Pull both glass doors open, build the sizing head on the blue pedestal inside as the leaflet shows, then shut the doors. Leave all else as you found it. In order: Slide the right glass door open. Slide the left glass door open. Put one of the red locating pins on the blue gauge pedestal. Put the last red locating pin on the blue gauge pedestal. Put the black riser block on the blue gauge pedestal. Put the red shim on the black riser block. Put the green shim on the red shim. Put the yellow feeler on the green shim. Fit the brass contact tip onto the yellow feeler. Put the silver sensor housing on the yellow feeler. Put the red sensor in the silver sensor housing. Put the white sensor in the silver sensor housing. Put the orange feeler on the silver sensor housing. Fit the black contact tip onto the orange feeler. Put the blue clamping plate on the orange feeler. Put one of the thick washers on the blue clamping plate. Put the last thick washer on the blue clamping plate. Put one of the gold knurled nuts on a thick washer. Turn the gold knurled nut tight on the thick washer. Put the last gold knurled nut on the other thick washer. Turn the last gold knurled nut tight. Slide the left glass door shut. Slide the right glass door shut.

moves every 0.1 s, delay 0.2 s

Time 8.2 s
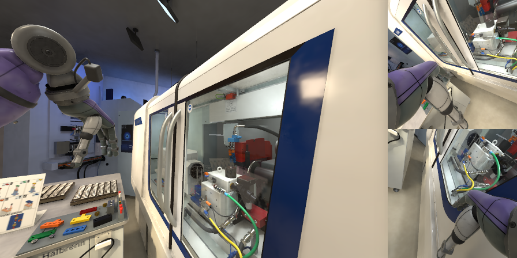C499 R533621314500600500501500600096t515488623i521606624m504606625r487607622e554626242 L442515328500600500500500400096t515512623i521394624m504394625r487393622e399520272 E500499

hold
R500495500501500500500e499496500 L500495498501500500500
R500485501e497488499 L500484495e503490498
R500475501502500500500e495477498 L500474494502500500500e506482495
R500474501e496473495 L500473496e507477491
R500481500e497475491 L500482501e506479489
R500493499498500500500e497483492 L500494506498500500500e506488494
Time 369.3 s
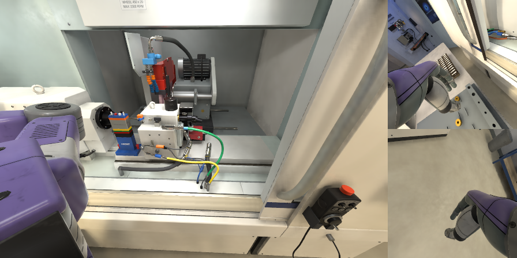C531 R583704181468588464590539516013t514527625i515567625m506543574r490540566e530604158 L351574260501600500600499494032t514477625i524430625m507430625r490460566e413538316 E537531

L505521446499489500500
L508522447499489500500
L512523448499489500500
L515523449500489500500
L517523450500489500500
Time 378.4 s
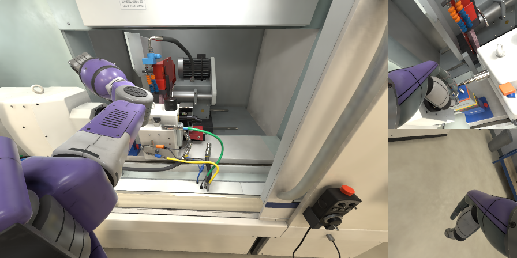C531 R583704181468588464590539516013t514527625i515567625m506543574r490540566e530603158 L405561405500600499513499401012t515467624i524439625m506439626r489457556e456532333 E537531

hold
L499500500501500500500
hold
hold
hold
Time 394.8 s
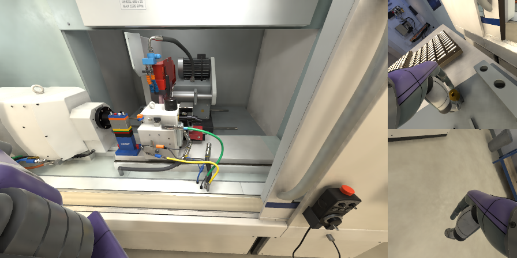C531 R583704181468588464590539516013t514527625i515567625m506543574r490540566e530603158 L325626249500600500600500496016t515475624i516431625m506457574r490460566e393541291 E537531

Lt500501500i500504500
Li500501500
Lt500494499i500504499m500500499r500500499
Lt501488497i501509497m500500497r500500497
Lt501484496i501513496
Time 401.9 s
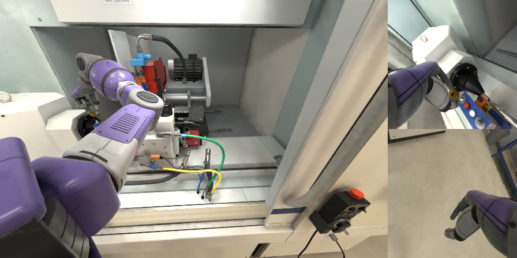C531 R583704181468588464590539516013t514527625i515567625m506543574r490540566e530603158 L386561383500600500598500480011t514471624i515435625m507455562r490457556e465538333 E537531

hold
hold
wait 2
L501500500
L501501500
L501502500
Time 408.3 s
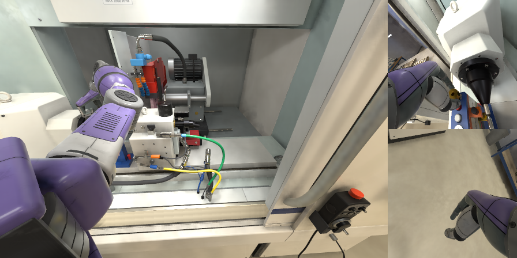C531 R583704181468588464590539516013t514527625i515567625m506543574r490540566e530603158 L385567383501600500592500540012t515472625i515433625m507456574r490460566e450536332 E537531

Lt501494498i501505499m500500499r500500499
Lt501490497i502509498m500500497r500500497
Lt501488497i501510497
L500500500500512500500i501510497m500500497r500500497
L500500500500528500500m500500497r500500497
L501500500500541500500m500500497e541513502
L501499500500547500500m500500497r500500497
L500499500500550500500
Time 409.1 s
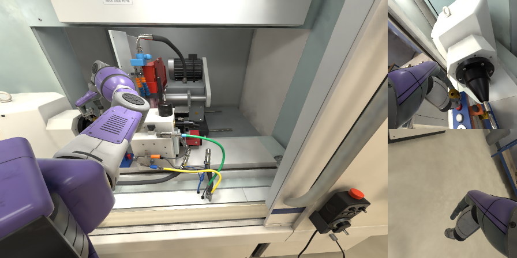C531 R583704181468588464590539516013t514527625i515567625m506543574r490540566e530603158 L386568384501600500599499516011t516471624i515434625m507456570r490460561e460540333 E537531

L500500500500551501500i502511497m500500497r500499497
L500500500500551501500
L500500500500552500500m500500497r500499498
L499499500500551500500
L499499501500552500500m500499498r500499499
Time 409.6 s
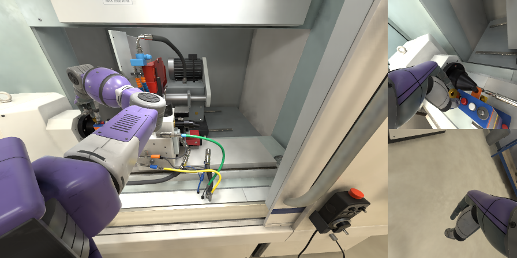C531 R583704181468588464590539516013t514527625i515567625m506543574r490540566e530603158 L386568383500600499575499434010t515470624i516434625m507456566r490459557e465535333 E537531

L500500501500551500500
L500500501500552500500
L500499501500552500500e448488490
L500499501500552499500
L501500500500544499500t499488497i501508498m500500499r500499500
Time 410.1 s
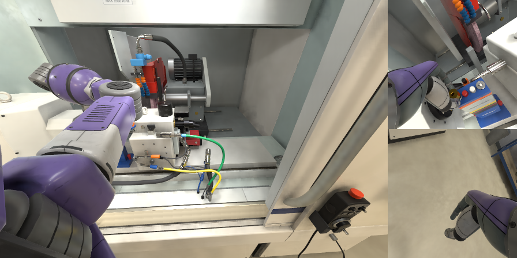C531 R583704181468588464590539516013t514527625i515567625m506543574r490540566e530603158 L385568384499600499494499400011t516472624i516435625m507455563r490458556e444528331 E537531

L501500499500525499500
L501500499500509500500
hold
hold
L500500500500499499500t500492498i500505499
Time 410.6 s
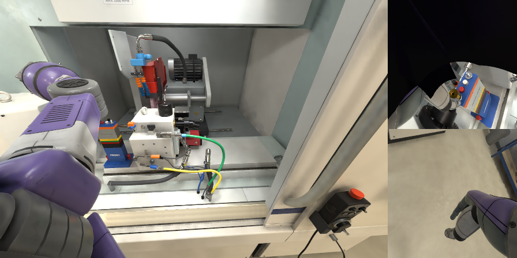C531 R583703180468588464590539516013t514527625i515567625m506543574r490540566e530603158 L385567383499600500447499415011t516471624i516435625m507455563r490457556e430527326 E537531

L500500501500495499500t500499500i500501500
L500499501500479500500t500501500i500499500
L500500501500461500500t500502500i500499500
L501500500500451500500t500502500i500498500e556503516
L501500500499450500500t501502500i500497500
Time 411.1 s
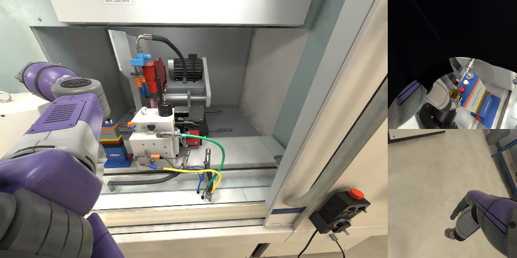C531 R583703181468588464591539516013t514527625i515567625m506543574r490540566e530603158 L385567384500600500465500407014t515473625i515434625m507455563r490457556e440528330 E537531

L500500499499448501500i500498500
L500501499499449501500i501500500
L500500500500449501500t500502500i500499500m500501505r500502504
L500500500500449501500m500502507r500503506
L500500500499449501500m499501508r500503507
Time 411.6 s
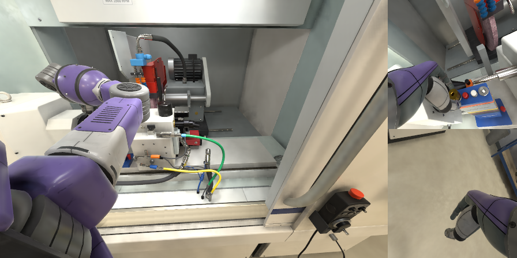C531 R583704181468588464590539516013t514527625i515567625m506543574r490540566e530603158 L386568383501600500551500414017t516476625i516432625m507455563r490457556e463533333 E537531

L500500501499449500500m499500506r500501506
L499500501499448501500t499500500m500500505
L498500500499449501500m500500502
L499499500500452501500m500500502
L499499500500456500500
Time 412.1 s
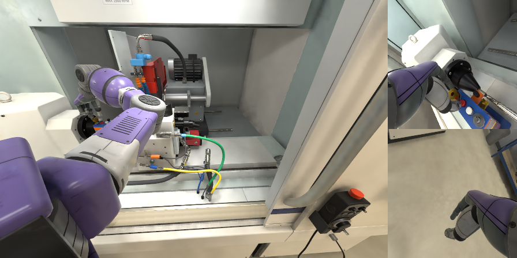C531 R583704181468588464590539516013t514527625i515567625m506543574r490540566e530603158 L386567383501600500599499487019t515477625i516430625m506457573r490460565e463540333 E537531

L500500500500467500500
L499500499500484500500r500500501
L500500500
L500500500501500500500
hold
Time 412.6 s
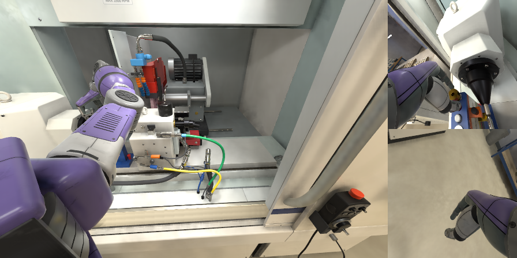C531 R583703181468588464590539516013t514527625i515567625m506543574r490540566e530603158 L385567383500600499591500541019t515477625i516430625m506457574r490460566e450535332 E537531

hold
Lt500498500i499499500
Lt500494500i499504500
Lt500494500
Lt500494500
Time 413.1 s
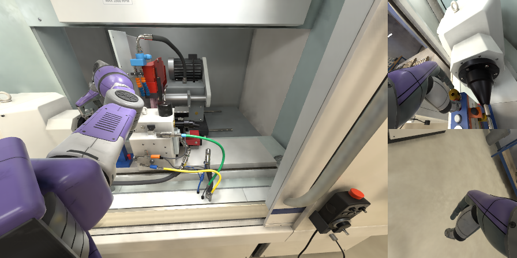C531 R583704181468588464590539516013t514527625i515567625m506543574r490540566e530603158 L385567383500600500591500540017t515475625i515430625m506457574r490460566e451536333 E537531

Lt500499499i500505500
L500500500t500498499i500501500
Lt501494498i501505499m500500499r500500499
Lt501489498i502508498m500500497r500500497
Lt501487497i502511497
L500499501500511500500m500500497r500500497
L500500501500527500500i501511497m500500497r500500497e532511503
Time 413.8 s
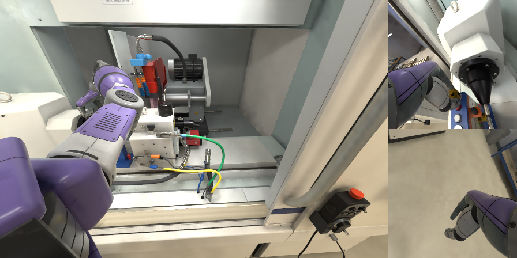C531 R583704181468588464590539516013t514527625i515567625m506543574r490540566e530603158 L385567383500600500591500540011t515471624i516434625m506457572r490460564e451536333 E537531

L500500500500540500500t501488497m500500497r500500497
L500500500500547500500m500500497r500500497
L500500500500550501500m500500497r500499497
L500499500500552501500
L500499500500550501500m500500497r500499497
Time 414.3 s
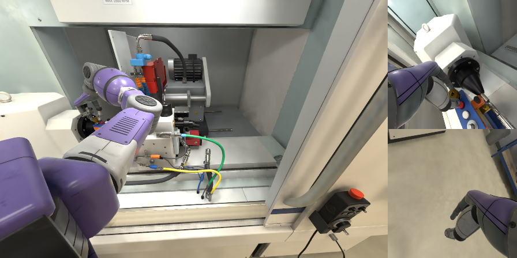C531 R583704181468588464590539516013t514527625i515567625m506543574r490540566e530603158 L385568384501600500597499474011t515471624i515434625m506456567r490460559e466539333 E537531

L499500500500551500500e489477500
L499500500500552500500
L500500500500552500500m500499498r500499499
L500499500500553500500
L500499501500552500500
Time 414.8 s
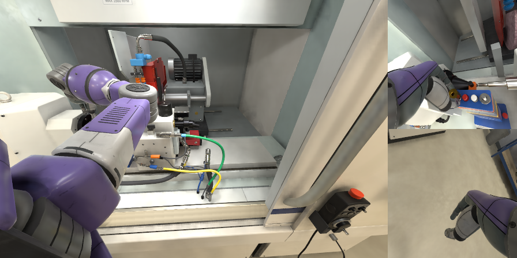C531 R583704181468588464590539516013t514527625i515567625m506543574r490540566e530603158 L385568383500600500541500409011t516471624i515434625m507456564r490458556e460530333 E537531

L500500501500551500500e448489490
L500500500500551500500
L500499500500546499500
L500500500500528499500
hold
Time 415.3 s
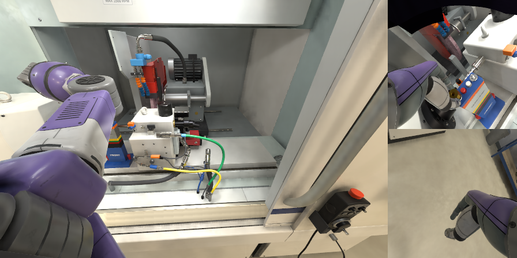C531 R583704181468588464590539516013t514527625i515567625m506543574r490540566e530603158 L385567384499600500456500410011t517472625i515435625m507455563r490458556e434526328 E537531

hold
hold
Lt499491498i501507498r500499500
L500500499499496500500t500497500i501502500r500499500
L501500500499480500500t500501500i500499500r500501500
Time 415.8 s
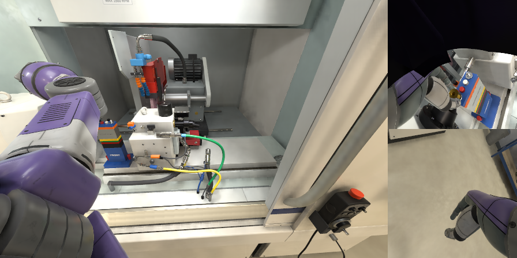C531 R583703181468588464590539516013t514527625i515567625m506543574r490540566e530603158 L385567383500600501447501415011t517472625i515435625m507455563r490458556e430526326 E537531

L501500500499463500500t500502500i500499500r500501500
L501500500499454500500t501502500i500498500e553501515
L501500499499449500500t501502500i500497500
L501501499499449500500t501503500i500497500
L500501500499448500500t500503500m500501503r500501502
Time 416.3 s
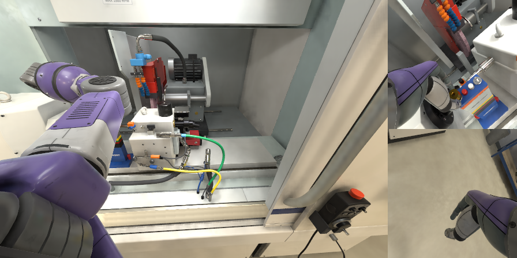C531 R583703180468588464590539516013t514527625i515567625m506543574r490540566e530603158 L385567383500600500505500400016t517475625i515432625m507455563r490458556e450527332 E537531

L500500500499450500500t499502500m500500506r500501505
L500500500499450501500m500502507r500501505e529516500
L500500500500449501500t499500499m500500506r500501506
L500500501500449501500t499500499m500500505r500501505
L500500501499449501500r500500504
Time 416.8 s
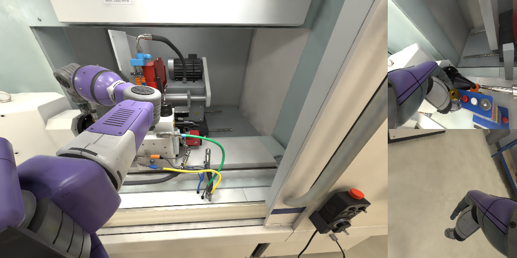C531 R583704181468588464591539516013t514527625i515567625m506543574r490540566e530603158 L385568383501600500582499443018t516477625i515430625m507457570r490459562e467534333 E537531

L500500500499449501500t499500500
L499500500500451501500m500500502r500500501
L499500501500455500500
L499500500500466500500
L499500499500483500500
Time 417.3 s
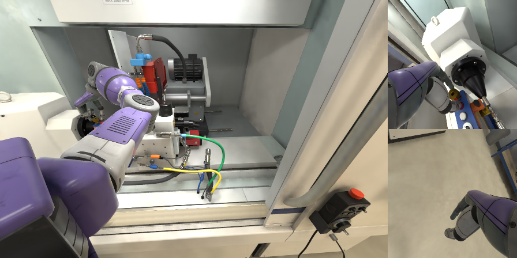C531 R583704181468588464590539516013t514527625i515567625m506543574r490540566e530603158 L385568384500600500597500525019t515477624i515430625m507457574r490460566e457538333 E537531

hold
hold
hold
hold
L500500500t500497500i500503500
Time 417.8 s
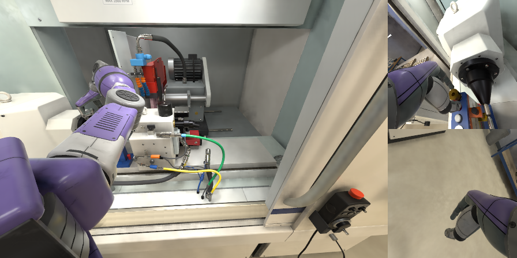C531 R583704181468588464590539516013t514527625i515567625m506543574r490540566e530603158 L385568383500600500592500539019t515477624i515430625m507457574r490460566e452535333 E537531

Lt500495500i500505500
hold
Lt500496500i500505500
Lt500499500i500502500
Lt500495499i500506499m500500499r500500499
Lt500491498i501510497m500500497r500500497
Lt501489497i502511496
L500500500500503500500m500500497r500500497
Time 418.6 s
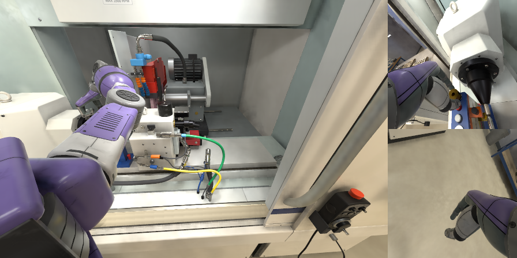C531 R583704181468588464590539516013t514527625i515567625m506543574r490540566e530603158 L385567383500600500592500539012t515473624i515435626m507457573r490460565e452535333 E537531

L500500501500519500500t501488497i502512497m500500497r500500497
L501500501500535500500m500500497e537510502
L501500500500545500500m500500497r500500497
L501500500500548500500
L500500500500551500500m500500497r500499497
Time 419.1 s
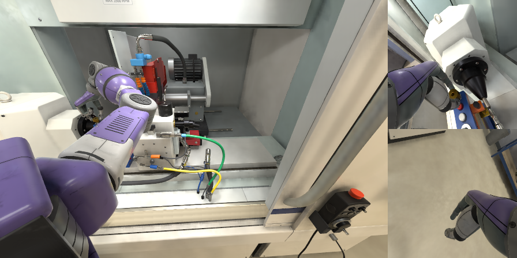C531 R583704181468588464590539516013t514527625i515567625m506543574r490540566e530603158 L385568384501600500600499499010t515471624i515435625m507457569r490460560e463538333 E537531

L500500500500551500500
L500500499500551501500m500500497r500499498
L500500499500551501500
L500500500500551500500
L500500500500551500500m500499498r500499499e461481498
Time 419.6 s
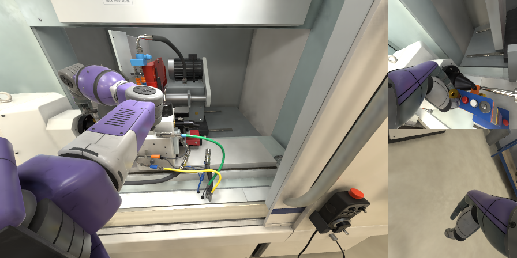C531 R583704181468588464590539516013t514527625i515567625m506543574r490540566e530603158 L386568383500600500562500421010t516471624i515435625m507456565r490459557e465531333 E537531

L500500500500551500500
L500500500500551500500
L500500500500552499500
L500500500500551499500
L500500499500534499500
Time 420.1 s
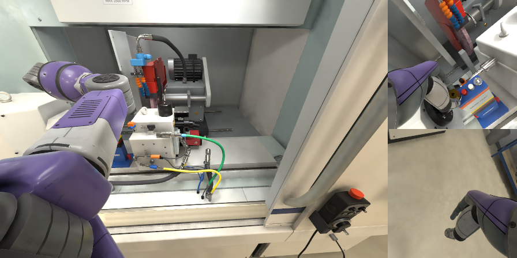C531 R583704181468588464590539516013t514527625i515567625m506543574r490540566e530603158 L385568383500600499476499403011t516472624i515436625m507455563r490458556e441525330 E537531

L500500499500515500500
hold
hold
Lt499490497i501510497r500499500
L499500500501495499500t500496499i501504499
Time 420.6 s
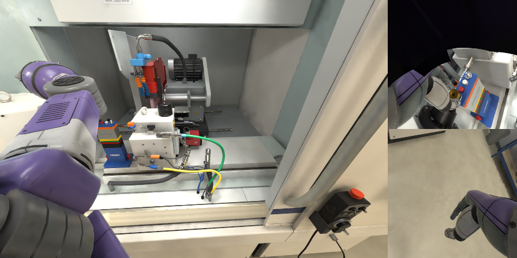C531 R583704180468588464590539516013t514527625i515567625m506543574r490540566e530603158 L385568383500600499447499415011t516472624i515435625m507455563r490458556e430525326 E537531

L499500500501480500500t500501500i500499500r500501500e525494510
L499500500500464500500t500501500r500501500
L501500500499454500500t500502500i500499500
L501500500499451500500t500502500i500498500
L500500500499449501500t500504500i500497500
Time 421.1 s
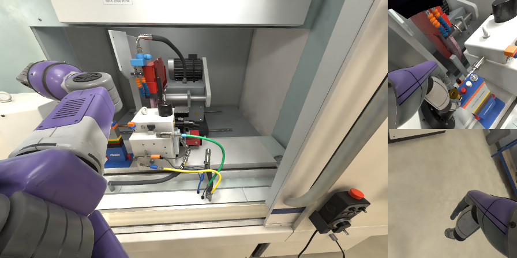C531 R583704181468588464590539516013t514527625i515567625m506543574r490540566e530603158 L385568383501600500487500401014t515473624i515433626m507455563r490458556e444524330 E537531

L500500500499449501500t500503500i500497500m500500501e546512505
L500500500500449501500m500501505r500501505
L500500501500448501500m500501506r500501506
L500500501500449501500m499500506r500500507
L500500502499449501500m499500506r500501505
